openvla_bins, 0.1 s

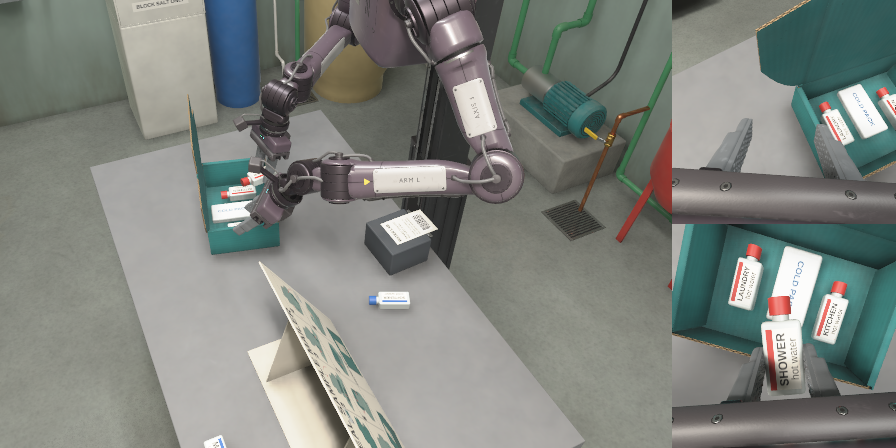R -179 -126 1535, -25 77 59, -54 -62 57, 35. L -195 -13 1350, -68 39 62, 24 -68 69, 60. Base. Camera 1118, 3 -71 -70

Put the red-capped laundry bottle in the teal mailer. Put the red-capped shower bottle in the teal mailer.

115 134 128 133 135 138 71 119 130 124 123 144 155 140 128 128 128
